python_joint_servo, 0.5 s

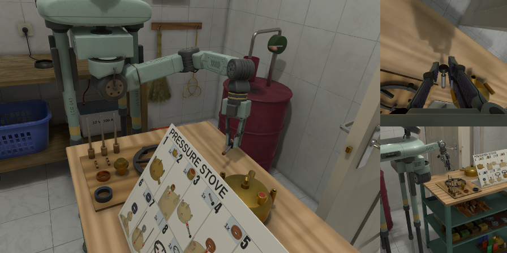R joints -98 100 78 103 74 87 -127, 611 329 77, 19 -8 -98, 85 51 13, 20. Torso joints 606. Base. Camera 1225 -196 563, -76 43 -49, 46 89 7
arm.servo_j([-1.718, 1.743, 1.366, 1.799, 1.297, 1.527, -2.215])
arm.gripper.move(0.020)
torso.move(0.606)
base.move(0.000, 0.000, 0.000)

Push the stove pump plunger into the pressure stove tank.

arm.servo_j([-1.580, 1.718, 1.454, 1.568, 1.422, 1.427, -2.226])
arm.gripper.move(0.000)
